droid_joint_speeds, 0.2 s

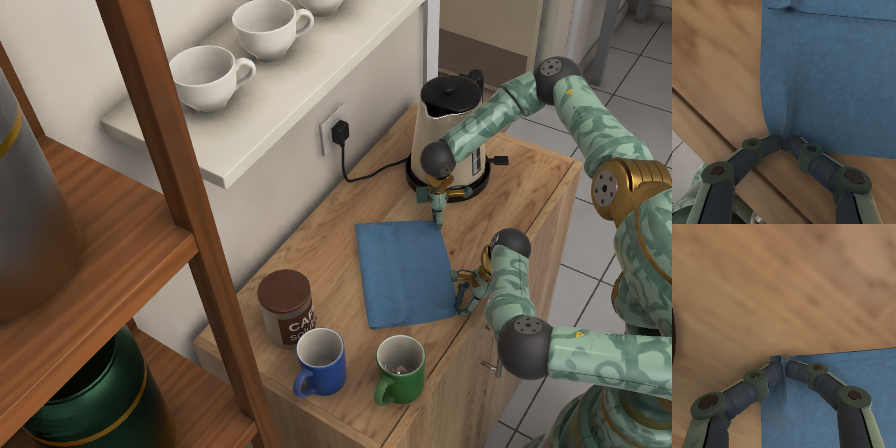R joints 25 96 -44 107 88 -64 -71, 288 -413 9, 0 0 -100, 9 100 0, 0, tips 0 -5 94, 0 5 94. L joints 88 -22 -108 87 -125 84 21, 306 -200 11, 47 -5 -88, -9 -100 0, 1, tips 0 7 97, 0 -6 97. Torso joints 312. Camera 586 569 1130, -7 -67 -74, -98 18 -8

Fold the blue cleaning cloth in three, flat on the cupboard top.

[0.00, -0.01, 0.00, -0.01, 0.00, 0.00, 0.00, 1.00, 0.000, 0.000, 0.000, 0.000, 0.000, 0.000, -0.10, -0.01, 0.06, -0.06, -0.08, 0.06, -0.07, 1.00, 0.000, -0.012, 0.000, 0.000, 0.014, 0.001, 0.002]
